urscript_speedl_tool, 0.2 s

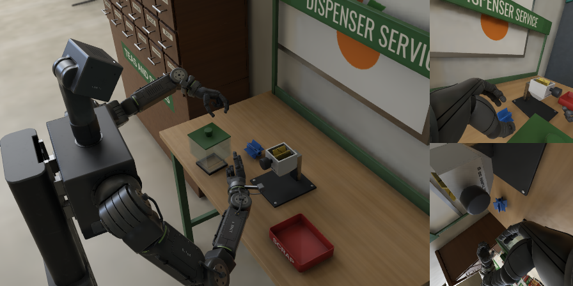R 3 1023 1199, -14 -62 77, 10 76 64, 64, tips 13 1 105, 20 77 106, 5 78 105, -8 34 55, -18 33 50. L -53 996 1428, 30 65 -70, -95 15 -27, 36, tips 13 -15 104, 20 -64 105, 6 -64 105, -8 -34 55, -18 -33 50. Base. Camera 1945, -4 62 78, 100 7 0

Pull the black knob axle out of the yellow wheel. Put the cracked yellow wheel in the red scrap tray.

speedl(in_tool([0.029, -0.040, -0.018, 0.18, 0.46, 0.49]), a=5) # right
rq_move(53) # right
set_thumb([0.000, 0.000, 0.000]) # right
set_index([0.000, 0.000, 0.000]) # right
set_middle([0.000, 0.000, 0.000]) # right
set_ring([0.000, 0.000, 0.000]) # right
set_little([0.000, 0.000, 0.000]) # right
speedl(in_tool([0.106, -0.072, 0.105, -0.13, -0.45, 0.56]), a=5) # left
rq_move(137) # left
set_thumb([0.000, 0.000, 0.000]) # left
set_index([0.000, 0.000, 0.000]) # left
set_middle([0.000, 0.000, 0.000]) # left
set_ring([0.000, 0.000, 0.000]) # left
set_little([0.000, 0.000, 0.000]) # left
set_base([0.000, 0.000, 0.00])
